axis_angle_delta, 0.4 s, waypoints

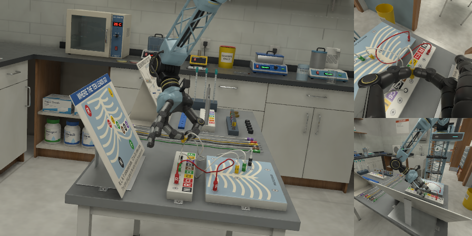R 677 -127 926, -20 72 -67, 95 30 3, 3, tips 0 -15 158, 30 102 173, 0 11 161, -30 101 173. Camera 908 1138 1298, -15 -96 -24, -99 13 9

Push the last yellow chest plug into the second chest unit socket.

position: 1.6 7.6 -2.3; rotation: 0.74 0.24 -0.62 14.3; gripper: 0.0; thumb: 0.0 1.6 -1.1; index: 0.0 -0.3 0.2; middle: 0.0 -2.6 -1.9; ring: 0.0 -0.4 0.2
